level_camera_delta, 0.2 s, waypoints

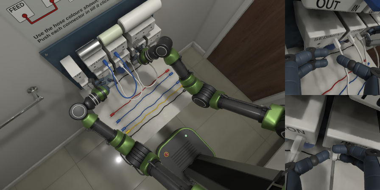R -19 792 488, -39 71 58, 56 -31 77, 11, tips 0 -14 128, 12 8 127, -12 20 131. L -174 762 312, 10 56 82, 94 -33 11, 15, tips 0 16 129, 12 -16 131, -12 -15 130. Base. Camera 991, 2 96 29, 100 -2 0

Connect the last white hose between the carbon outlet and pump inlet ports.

R500500501500500500507t500499501i500517505m500495500 L500500500500500500499t500500500i500499501m500499501 B500500500
